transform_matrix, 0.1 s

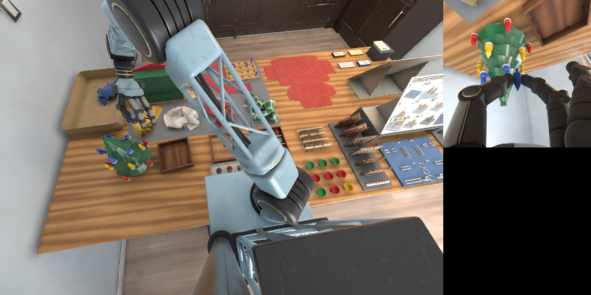R 498 533 1046, -56 20 -80, -48 -87 12, 9, tips 0 -17 175, 30 94 177, 0 16 178, -30 94 176. Base. Camera 1 194 1656, 43 -7 -90, -15 -99 0
matrix: 0.674 -0.480 -0.561 0.498 -0.452 -0.869 0.200 0.533 -0.584 0.119 -0.803 1.046; gripper: 0.009; thumb: 0.000 -0.017 0.175; index: 0.030 0.094 0.177; middle: 0.000 0.016 0.178; ring: -0.030 0.094 0.176
base: 0.000 0.000 0.000

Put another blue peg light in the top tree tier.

matrix: 0.597 -0.610 -0.521 0.464 -0.547 -0.784 0.292 0.572 -0.587 0.111 -0.802 1.042; gripper: 0.000; thumb: 0.000 -0.009 0.172; middle: 0.000 0.002 0.172
